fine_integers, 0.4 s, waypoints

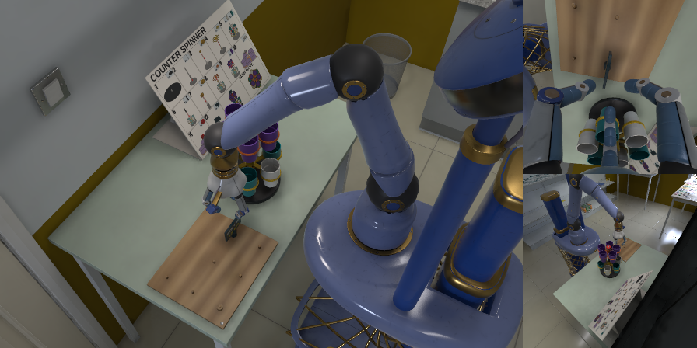R 404 144 128, 0 0 -100, 95 -31 0, 47, tips 0 -31 147, 27 16 146, -27 16 147. Base. Camera -34 688 1156, 32 -52 -79, -86 -50 -2
40447,14420,12758,25405,18423,14,4668,0,-3111,14672,2727,1596,14625,-2693,1597,14650,0,0,0

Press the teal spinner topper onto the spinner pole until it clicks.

40013,15557,9558,22012,22465,64,4657,0,-3119,14670,2813,1661,14629,-2640,1593,14620,4,-45,0
